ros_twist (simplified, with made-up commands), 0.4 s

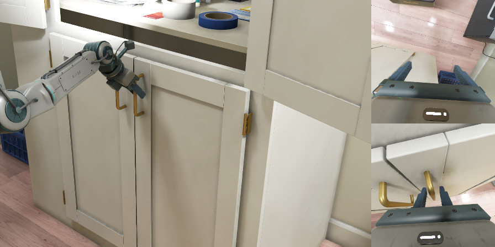R 637 -430 811, 63 -22 -74, -33 -95 0, 32. L 599 240 737, 0 0 -100, 0 100 0, 110. Camera -563 -1242 1406, 80 42 -44, 48 -88 3

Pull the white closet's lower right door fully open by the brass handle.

right_twist: {linear: {x: -0.004, y: 0.000, z: 0.000}, angular: {x: -0.01, y: -0.01, z: 0.01}}
right_gripper: {position: 0.000}
left_twist: {linear: {x: 0.000, y: 0.000, z: 0.000}, angular: {x: 0.00, y: 0.00, z: 0.00}}
left_gripper: {position: 0.110}
